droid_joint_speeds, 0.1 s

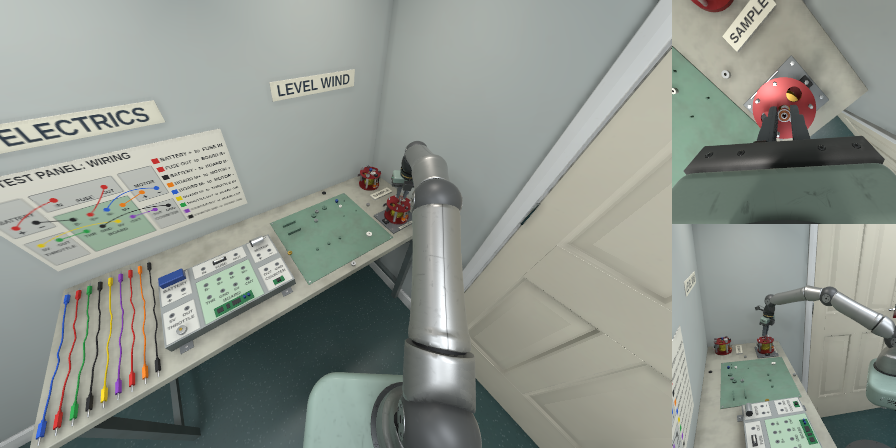R joints 7 60 -3 47 4 61 -6, 782 -96 126, 21 -1 -98, -5 -100 0, 18. Torso joints 530. Head 2 45. Camera 13 153 719, 70 3 -71, 4 -100 0

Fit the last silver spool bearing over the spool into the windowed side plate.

[0.01, 0.01, 0.00, 0.10, 0.00, -0.11, -0.01, 1.00, 0.000, 0.00, 0.00]
